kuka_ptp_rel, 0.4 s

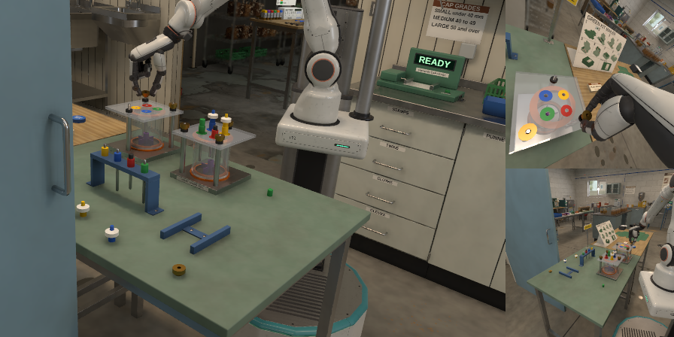R joints 85 12 117 32 23 -59, 173 -569 181, -1 -1 -100, 43 -90 0, 10, tips 20 44 176, 22 88 179, 9 64 89, -14 61 80, -31 59 73. Torso joints 540. Base. Camera 1745 92 611, -92 -16 -37, -21 97 11

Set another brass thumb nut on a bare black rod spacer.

PTP_REL {A1 0.01, A2 0.16, A3 0.09, A4 0.49, A5 -0.23, A6 -0.40}
GRIP(0.0)
